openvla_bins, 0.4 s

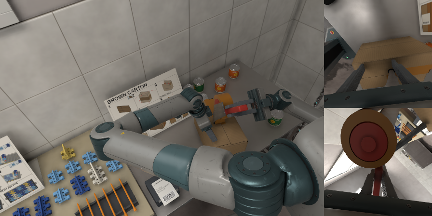R 264 11 886, -93 18 -32, 23 97 -12, 23. L 221 102 1050, 44 52 73, -21 -73 65, 90. Base. Camera 1077, -10 -65 -76

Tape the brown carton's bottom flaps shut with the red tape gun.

139 167 104 154 122 130 0 128 128 128 128 128 128 180 128 128 128
